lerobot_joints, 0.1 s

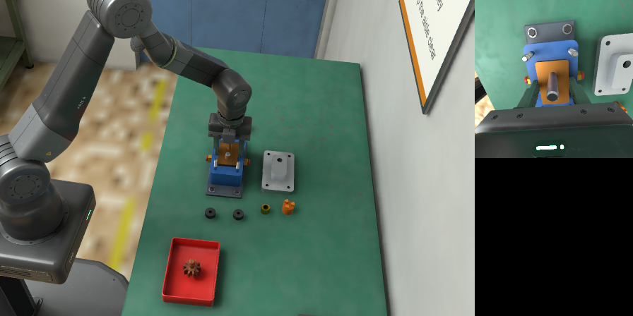R joints -41 47 83 0 49 -52, 499 294 74, 0 0 -100, 100 5 0, 53. Torso joints 513. Base. Camera 591 -696 1175, -4 66 -75, 99 14 6
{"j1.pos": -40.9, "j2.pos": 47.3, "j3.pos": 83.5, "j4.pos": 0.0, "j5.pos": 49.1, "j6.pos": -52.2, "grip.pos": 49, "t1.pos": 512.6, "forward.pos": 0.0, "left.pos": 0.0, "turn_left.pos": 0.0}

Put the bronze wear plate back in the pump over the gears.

{"j1.pos": -41.0, "j2.pos": 47.2, "j3.pos": 83.7, "j4.pos": -0.1, "j5.pos": 48.9, "j6.pos": -52.0, "grip.pos": 60, "t1.pos": 512.6, "forward.pos": 0.0, "left.pos": 0.0, "turn_left.pos": 0.0}
